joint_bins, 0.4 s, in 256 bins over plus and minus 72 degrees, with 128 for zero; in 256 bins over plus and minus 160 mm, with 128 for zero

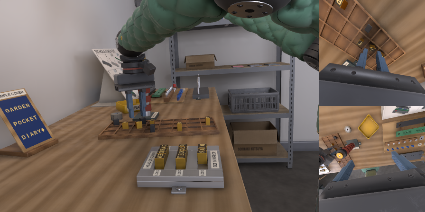R joints 129 42 -105 92 -62 100 -131, 766 -232 329, 0 0 -100, 0 -100 0, 110. L joints 110 34 -106 103 104 -82 4, 766 80 56, 1 1 -100, 87 48 1, 26. Torso joints 480. Camera 610 861 234, 11 -97 -20, -99 -10 -7

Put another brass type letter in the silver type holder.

128 128 128 128 128 128 128 255 125 128 127 129 125 130 129 60 128
